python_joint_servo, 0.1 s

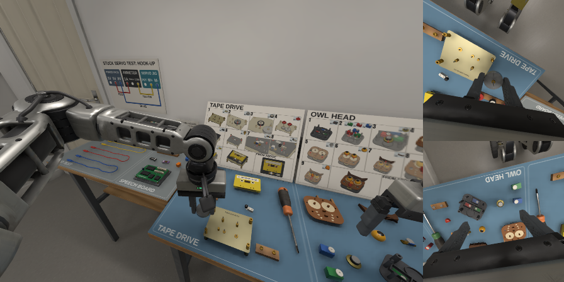R joints 106 66 -98 116 98 -93 50, 384 -281 132, 0 0 -100, 0 100 0, 110. L joints 103 41 -104 122 95 -81 95, 354 127 83, 0 1 -100, -26 97 1, 39. Torso joints 355. Base. Camera 126 28 434, 83 27 -49, 31 -95 0
right.servo_j([1.846, 1.159, -1.710, 2.030, 1.718, -1.624, 0.867])
right.gripper.move(0.110)
left.servo_j([1.798, 0.712, -1.810, 2.131, 1.666, -1.411, 1.650])
left.gripper.move(0.039)
torso.move(0.355)
base.move(0.000, 0.000, 0.000)

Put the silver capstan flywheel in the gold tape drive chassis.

right.servo_j([1.845, 1.160, -1.710, 2.031, 1.718, -1.623, 0.867])
left.servo_j([1.780, 0.539, -1.783, 2.080, 1.673, -1.393, 2.034])
left.gripper.move(0.029)
